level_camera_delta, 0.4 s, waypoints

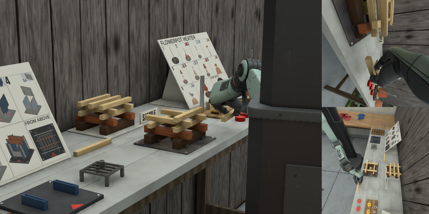R 231 419 1695, 35 67 66, -88 0 47, 3, tips 19 39 148, 22 69 150, 8 53 80, -13 49 72. Base. Camera 488, 0 23 97, 100 0 0

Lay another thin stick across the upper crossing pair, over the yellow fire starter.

R446434466500495501497t502517494i503484494m500500497r500501496 B500500500
